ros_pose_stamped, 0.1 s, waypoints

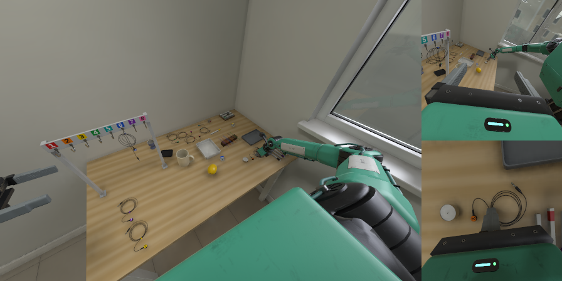R 540 -645 16, 41 5 -91, 13 -99 1, 0. L 473 229 466, 13 -98 -15, -97 -16 18, 110. Base. Head -29 44. Camera 125 -39 781, 63 -35 -69, -48 -88 0
right_pose: {position: {x: 0.5400, y: -0.6447, z: 0.0165}, orientation: {x: -0.975, y: -0.064, z: -0.212, w: 0.011}}
right_gripper: {position: 0.0000}
left_pose: {position: {x: 0.4733, y: 0.2294, z: 0.4656}, orientation: {x: 0.613, y: -0.445, z: 0.451, w: 0.472}}
left_gripper: {position: 0.1100}
base: {forward: 0.0000, left: 0.0000, turn_left: 0.000}
head: {pan: -0.502, tilt: 0.762}

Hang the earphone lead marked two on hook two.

right_pose: {position: {x: 0.5400, y: -0.6447, z: 0.0465}, orientation: {x: -0.976, y: -0.059, z: -0.209, w: 0.014}}
left_pose: {position: {x: 0.4737, y: 0.2284, z: 0.4658}, orientation: {x: 0.613, y: -0.445, z: 0.451, w: 0.471}}
base: {forward: -0.0009, left: 0.0003, turn_left: 0.000}
head: {pan: -0.499, tilt: 0.761}
